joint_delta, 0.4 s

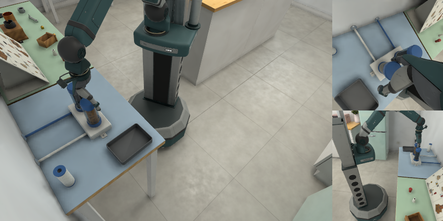R joints 7 36 84 60 98, 634 -36 956, 15 58 -80, -21 -77 -60, 96, tips 15 21 125, 25 129 111, 4 135 117. Torso joints 599. Base. Camera 1016 343 1566, -60 -15 -78, -32 95 6

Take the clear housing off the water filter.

R500500500500499468t501520498i498487509m500486507 B500500500
